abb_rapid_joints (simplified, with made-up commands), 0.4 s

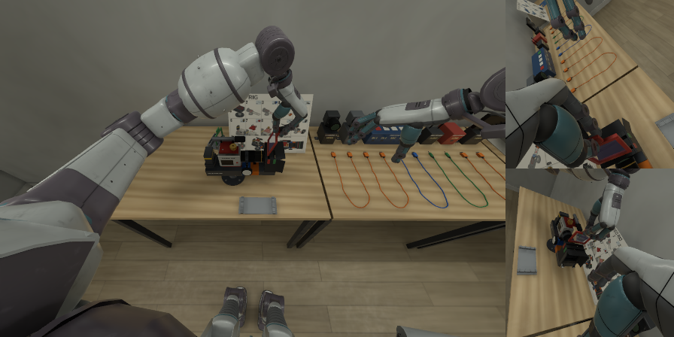R joints 90 82 -82 124 102 -56 -22, 499 -302 343, 2 0 -100, 50 87 1, 110, tips 21 -8 153, 34 122 156, 9 123 155. L joints 70 27 -57 109 70 -94 -10, 578 -23 309, 4 29 -96, -20 94 28, 1, tips 21 -44 153, 35 -64 155, 9 -67 154. Torso joints 568. Base. Head 8 54. Camera 100 9 718, 58 8 -81, 14 -99 0
T_ROB_R: MoveAbsJ [90.3,82.3,-82.3,124.3,102.4,-55.7,-22.2], v10, fine, tool0;
T_ROB_R: g_MoveTo 110.2;
T_ROB_R: Set_thumb [21.0,-7.7,153.2];
T_ROB_R: Set_index [33.6,122.5,155.9];
T_ROB_R: Set_middle [9.2,123.5,154.6];
T_ROB_L: MoveAbsJ [70.1,26.6,-57.4,108.9,69.9,-93.8,-9.8], v10, fine, tool0;
T_ROB_L: g_MoveTo 1.1;
T_ROB_L: Set_thumb [21.4,-43.7,152.8];
T_ROB_L: Set_index [34.7,-63.5,155.2];
T_ROB_L: Set_middle [9.2,-66.8,154.0];
Set_torso [568.0];
Set_base [0.0,0.0,0.0];
Set_head [8.2,54.1];

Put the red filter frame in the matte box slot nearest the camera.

T_ROB_R: MoveAbsJ [90.3,82.4,-82.3,124.2,102.4,-55.7,-22.3], v10, fine, tool0;
T_ROB_R: Set_thumb [21.6,-8.3,153.2];
T_ROB_R: Set_index [34.1,127.7,153.9];
T_ROB_R: Set_middle [8.7,123.4,154.6];
T_ROB_L: MoveAbsJ [68.0,27.6,-56.9,110.2,67.6,-90.8,-8.0], v40, fine, tool0;
T_ROB_L: g_MoveTo 0.0;
T_ROB_L: Set_thumb [25.3,-56.7,148.8];
T_ROB_L: Set_index [32.2,-55.1,152.0];
T_ROB_L: Set_middle [8.8,-61.6,151.6];
